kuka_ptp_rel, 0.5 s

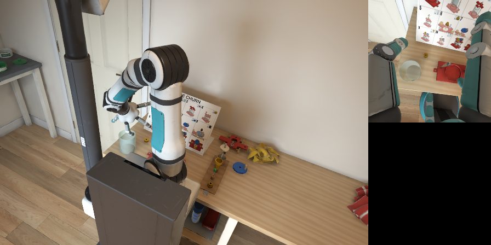R joints -67 1 136 -62 43 -113, 358 325 1105, 65 1 -76, -51 -73 -45, 139, tips 0 -78 147, 111 -36 131, 45 62 147, -46 63 147, -111 -36 131. Torso joints 746. Base. Camera -414 -215 1815, 75 28 -60, 43 -89 12

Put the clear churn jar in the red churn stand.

PTP_REL {A1 -2.78, A2 12.76, A3 -2.79, A4 -9.88, A5 -6.81, A6 -1.31}
GRIP(139.5)
